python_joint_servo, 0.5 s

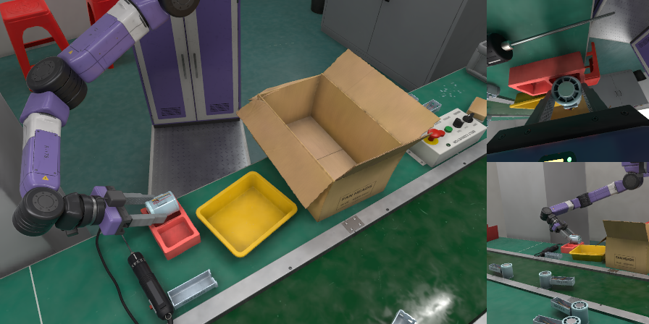R joints 60 71 -89 67 -58 99 -106, 774 -91 71, -34 72 -61, -90 -44 -1, 56. Torso joints 337. Camera 1284 59 802, -65 9 -75, 13 99 0
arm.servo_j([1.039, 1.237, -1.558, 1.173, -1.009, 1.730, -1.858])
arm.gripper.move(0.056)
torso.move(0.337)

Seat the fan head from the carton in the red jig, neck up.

arm.servo_j([1.035, 1.235, -1.560, 1.162, -1.008, 1.734, -1.862])
arm.gripper.move(0.040)
